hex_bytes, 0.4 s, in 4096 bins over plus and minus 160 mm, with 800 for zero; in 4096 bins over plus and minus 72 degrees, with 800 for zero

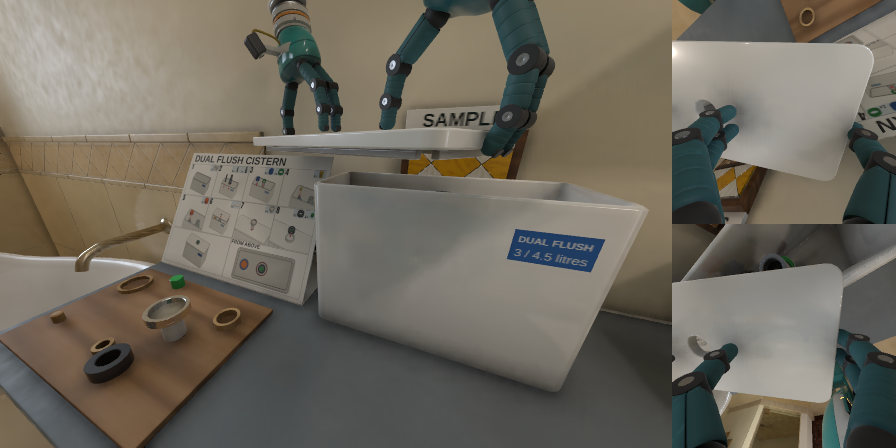R 98 -16 244, -12 98 16, 59 19 -78, 105, tips 0 -61 145, 12 61 147, -12 62 147. L -47 -16 420, 15 98 -16, -60 22 77, 119, tips 0 76 141, 12 -60 147, -12 -60 147. Base. Head 23 20. Camera 1075, 0 34 94, 100 0 0

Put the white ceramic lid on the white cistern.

AE374089380579F6794C48008008008008008008008008007858A384780179A6792E8800800800800800800800800800800800800800800
